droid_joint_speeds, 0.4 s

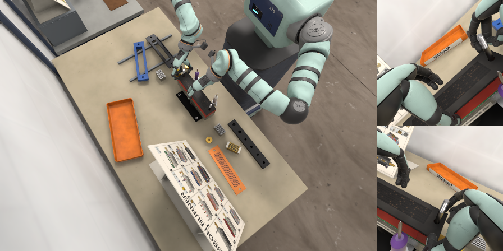R joints 100 48 -92 111 -147 56 -83, 517 18 102, -2 44 -90, 100 6 0, 29, tips 13 11 91, 13 69 92, 5 36 58. L joints 80 57 -66 121 78 -99 117, 512 116 111, 6 -7 -100, -100 -6 -5, 57, tips 13 -5 105, 18 -74 105, 3 -75 105. Torso joints 223. Base. Camera 782 453 940, -18 -26 -95, -85 52 2

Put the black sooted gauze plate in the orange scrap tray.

[0.04, 0.02, 0.01, 0.01, 0.06, 0.01, -0.03, 0.83, 0.000, 0.006, -0.002, 0.000, -0.007, -0.004, 0.000, 0.001, -0.005, 0.00, 0.00, 0.00, 0.00, 0.00, 0.00, 0.00, 0.28, 0.000, 0.000, 0.000, 0.000, 0.000, 0.000, 0.000, 0.000, 0.000, 0.000, 0.000, 0.000, 0.000]
